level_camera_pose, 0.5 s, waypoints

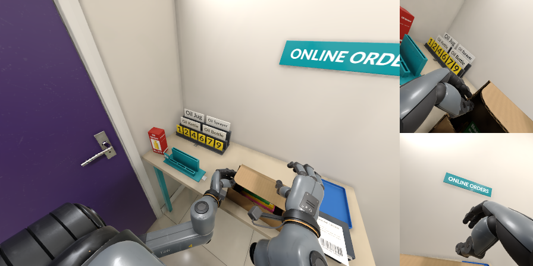R 268 353 247, 23 56 80, 58 -73 35, 46, tips 16 15 124, 26 78 124, 6 77 125, -15 78 121. L 148 489 339, 90 27 35, 36 -1 -93, 5, tips 17 -34 124, 24 -56 124, 6 -55 125, -13 -54 120. Base. Camera 611, 0 60 80, 100 0 0
R567588312523556580558427535046t500500500i500500500m500500500r500500500 L537622335590527535536499407005t500500500i500500500m500500500r500500500 B500500500

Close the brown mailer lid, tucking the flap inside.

R550597321531581549544442568046 L537622335590527534536499407000t501494498i499504499m500503498r500500501
